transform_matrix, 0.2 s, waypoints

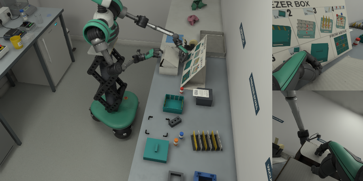R 460 73 106, 89 26 -37, 39 -1 92, 39, tips 15 20 124, 24 71 125, 6 76 123, -10 40 63, -21 39 57. L 648 60 62, -13 -52 -84, -97 25 0, 0, tips 15 -43 123, 24 -51 125, 6 -50 125, -10 -41 60, -21 -40 55. Base. Camera 637 -1603 1329, -17 69 -70, 98 20 -4
right matrix: -0.236 0.388 0.891 0.460 0.965 -0.011 0.261 0.073 0.111 0.922 -0.372 0.106; gripper: 0.039; thumb: 0.015 0.020 0.124; index: 0.024 0.071 0.125; middle: 0.006 0.076 0.123; ring: -0.010 0.040 0.063; little: -0.021 0.039 0.057
left matrix: -0.210 -0.969 -0.133 0.648 -0.814 0.248 -0.525 0.060 0.541 -0.002 -0.841 0.062; gripper: 0.000; thumb: 0.015 -0.043 0.123; index: 0.024 -0.051 0.125; middle: 0.006 -0.050 0.125; ring: -0.010 -0.041 0.060; little: -0.021 -0.040 0.055
base: 0.000 0.000 0.000

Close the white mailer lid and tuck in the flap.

right matrix: -0.214 0.536 0.817 0.471 0.965 -0.012 0.261 0.071 0.149 0.844 -0.515 0.094; gripper: 0.035; thumb: 0.015 0.021 0.125; middle: 0.005 0.073 0.125; ring: -0.010 0.040 0.066; little: -0.021 0.039 0.059
left matrix: -0.209 -0.969 -0.129 0.647 -0.815 0.246 -0.525 0.062 0.541 -0.005 -0.841 0.060; thumb: 0.016 -0.044 0.122; index: 0.023 -0.049 0.125; middle: 0.006 -0.048 0.124; ring: -0.010 -0.041 0.061; little: -0.020 -0.040 0.056
base: 0.000 -0.001 0.000
